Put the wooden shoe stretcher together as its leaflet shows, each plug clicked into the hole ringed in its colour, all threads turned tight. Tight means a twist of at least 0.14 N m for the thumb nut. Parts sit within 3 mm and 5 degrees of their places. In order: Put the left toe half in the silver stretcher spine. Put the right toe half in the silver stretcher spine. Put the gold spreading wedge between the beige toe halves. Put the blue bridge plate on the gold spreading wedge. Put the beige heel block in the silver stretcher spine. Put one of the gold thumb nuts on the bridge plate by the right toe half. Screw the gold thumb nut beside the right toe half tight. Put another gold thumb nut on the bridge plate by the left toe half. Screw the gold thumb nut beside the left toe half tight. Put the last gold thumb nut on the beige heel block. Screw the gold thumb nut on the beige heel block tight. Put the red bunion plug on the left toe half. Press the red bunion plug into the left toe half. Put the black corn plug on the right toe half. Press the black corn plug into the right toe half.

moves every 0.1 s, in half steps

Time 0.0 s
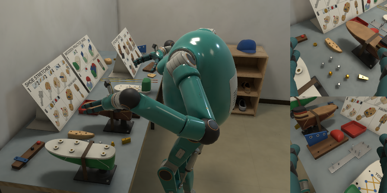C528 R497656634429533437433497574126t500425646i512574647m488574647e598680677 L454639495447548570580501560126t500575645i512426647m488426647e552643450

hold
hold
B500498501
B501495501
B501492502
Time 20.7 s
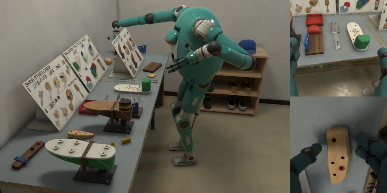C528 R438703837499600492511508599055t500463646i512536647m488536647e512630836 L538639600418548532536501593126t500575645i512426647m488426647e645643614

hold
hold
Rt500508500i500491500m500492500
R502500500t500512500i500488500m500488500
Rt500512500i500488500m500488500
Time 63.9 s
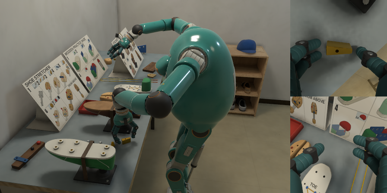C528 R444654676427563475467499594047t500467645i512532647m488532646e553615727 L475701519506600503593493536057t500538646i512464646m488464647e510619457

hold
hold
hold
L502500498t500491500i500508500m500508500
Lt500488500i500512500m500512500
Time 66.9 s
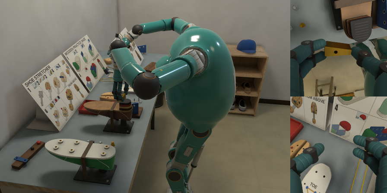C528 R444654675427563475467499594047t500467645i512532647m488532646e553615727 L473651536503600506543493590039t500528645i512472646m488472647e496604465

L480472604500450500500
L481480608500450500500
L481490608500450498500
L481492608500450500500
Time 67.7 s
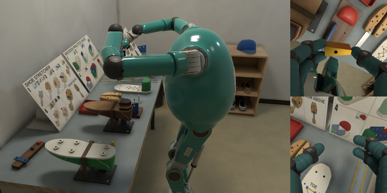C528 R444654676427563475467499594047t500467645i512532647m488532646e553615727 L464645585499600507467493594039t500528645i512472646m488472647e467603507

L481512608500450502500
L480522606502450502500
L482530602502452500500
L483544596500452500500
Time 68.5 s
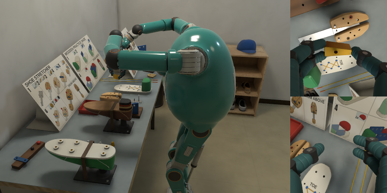C528 R444654676427563475467499594047t500467645i512532647m488532646e553615727 L457666623494600504412493547039t500528645i512472646m488472647e466611545

L497604512502454500500
L498588504500460502500
L500566500500470502500
L500536500502484500500
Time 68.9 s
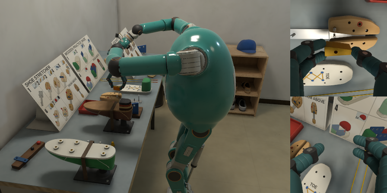C528 R444654676427563475467499594047t500467645i512532647m488532646e553615727 L457684625493600503402492520039t500528645i512472646m488472647e467622548

hold
L500500500
hold
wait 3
L500500500
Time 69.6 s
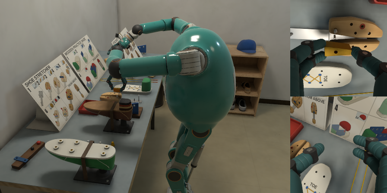C528 R444654676427563475467499594047t500467645i512532647m488532646e553615727 L457686625493600504402492518039t500528645i512472646m488472647e467623548

hold
hold
L500518498498498502500
L500534498
L500540500
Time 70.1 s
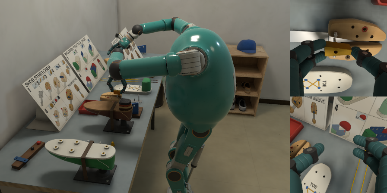C528 R444654676427563475467499594047t500467645i512532647m488532646e553615727 L457691625492600503402492517039t500528645i512472646m488472647e468625548

L500532500500500502500
L500522500
L500512500
L500506500
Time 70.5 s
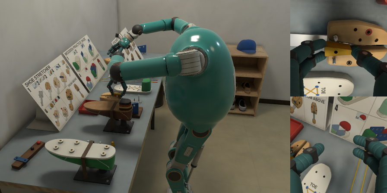C528 R444654676427563475467499594047t500467645i512532647m488532646e553615727 L457695625491600503402491517039t500528645i512472646m488472647e469627549

L500506500
L500508500
L500508500
L502508500
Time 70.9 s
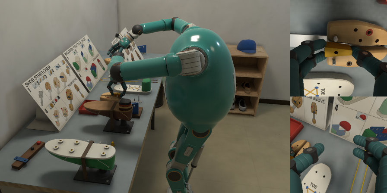C528 R444654676427563475467499594047t500467645i512532647m488532646e553615727 L457696625491600503402491517039t500528645i512472646m488473646e469628549

hold
hold
hold
L500496500
L500492500
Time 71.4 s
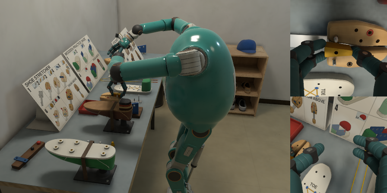C528 R444654676427563475467499594047t500467645i512532647m488532646e553615727 L457696625491600503402491517039t500528645i512472646m488473646e469628549

L500492500
hold
hold
hold
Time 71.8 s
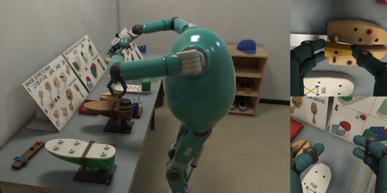C528 R444653676427563475467499594047t500467645i512532647m488532646e553615727 L457695625491600503402491517039t500528645i512472646m488473646e469627549

L500500500496498498500
L502502502492498499500
L502504502
L500504500
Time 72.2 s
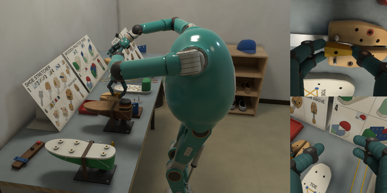C528 R444654676427563475467499594047t500467645i512532647m488532646e553615727 L457696625492600499402492516039t500528645i512472646m488473646e469627551

hold
L500502498
L502500500
L502500502
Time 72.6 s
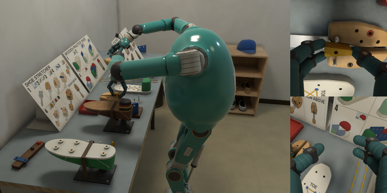C528 R444654676427563475467499594047t500467645i512532647m488532646e553615727 L457696625492600499402492516039t500528645i512472646m488473646e469627551

hold
L500500502
L500500502
hold
L498500500
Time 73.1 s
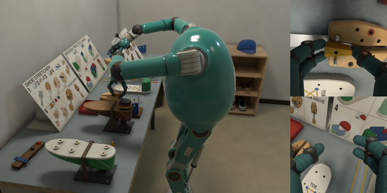C528 R444654676427563475467499594047t500467645i512532647m488532646e553615727 L457696625492600499402492516039t500528645i512472646m488473646e469627551

hold
L500502498
L502504498
hold
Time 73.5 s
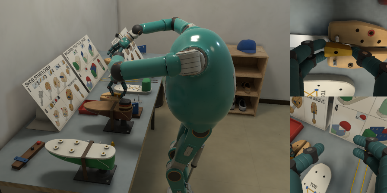C528 R444654676427563475467499594047t500467645i512532647m488532646e553615727 L457697625492600500402492516039t500528645i512472646m488473646e469628551

hold
hold
L500494500
L500488500
hold
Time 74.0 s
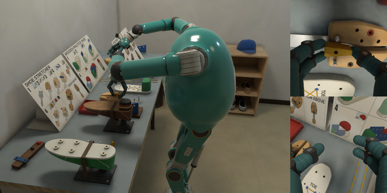C528 R444654676427563475467499594047t500467645i512532647m488532646e553615727 L457696625492600499402492516039t500528645i512472646m488473646e469627551

L500496500
hold
hold
L500500502498498502500
L500502502
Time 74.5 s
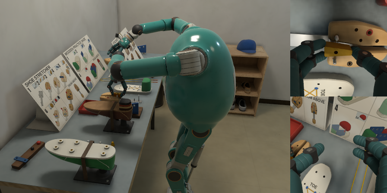C528 R444654676427563475467499594047t500467645i512532647m488532646e553615727 L457695625491600499402491516039t500528645i512472646m488473646e469627551

L500504502
L498504498498500500500
hold
L502500500
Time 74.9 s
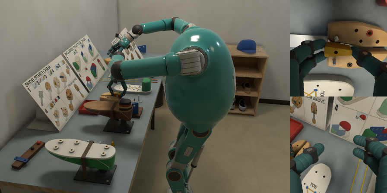C528 R444654676427563475467499594047t500467645i512532647m488532646e553615727 L457696625491600498402491516039t500528645i512472646m488473646e469627552

hold
L504502502
hold
L500500504
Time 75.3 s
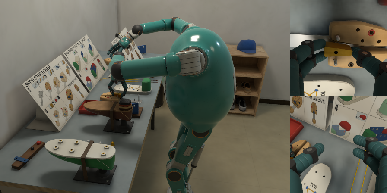C528 R444654676427563475467499594047t500467645i512532647m488532646e553615727 L457696625491600498402491516039t500528645i512472646m488473646e470627552

hold
L498500502
L496500500
hold
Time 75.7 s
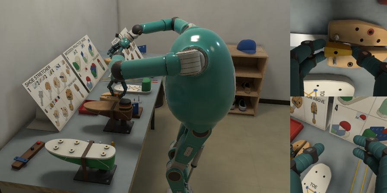C528 R444654676427563475467499594047t500467645i512532647m488532646e553615727 L457696626491600498402491516039t500528645i512471646m488473647e470627553

L500502498
L500504498
hold
hold
hold
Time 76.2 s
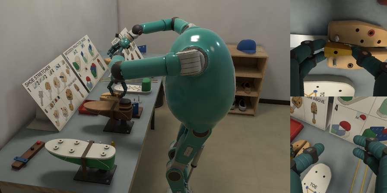C528 R444654676427563475467499594047t500467645i512532647m488532646e553615727 L457697625491600498402491516039t500528645i512471646m488473647e470628553

L500504500
L500508500
L500510500
L500508500
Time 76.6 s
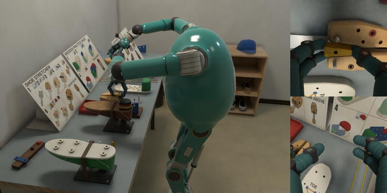C528 R444654676427563475467499594047t500467645i512532647m488532646e553615727 L457698625491600498402491516039t500528645i512471646m488473647e470628553

L500508498
L500508498
hold
Li500506499
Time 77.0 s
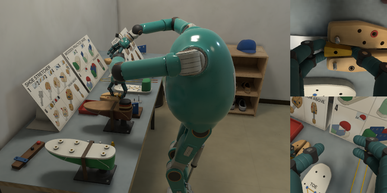C528 R444654676427563475467499594047t500467645i512532647m488532646e553615727 L457699625490599498402491516039t500528645i512471646m488473647e470629553

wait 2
Lt500498500i500503500m500502500
Lt500499500i500499500m500500501
Lt500502500i500499500m500499500
Lt500503500i500498500m500498500
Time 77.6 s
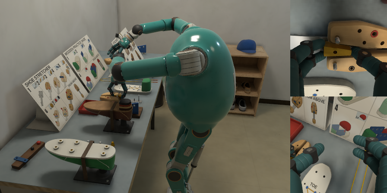C528 R445654676427563475467499594047t500467645i512532647m488532646e553615727 L457699625490599498402490516040t500528645i512470647m488471647e470629553

Lm500498499
hold
Lt500503501i500500499
Lt500504501i500501500
hold
hold
Lt500505500
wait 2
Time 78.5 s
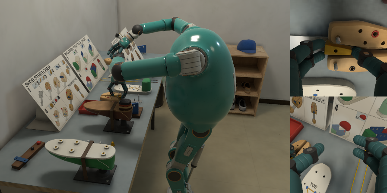C528 R445654676427563475467499594047t500467645i512532647m488532646e553615727 L457699625490600498402491516043t500530645i512470647m488469646e470629553

Lt500505501
hold
L498494498t500505501
L498478498
L504474500t500504501
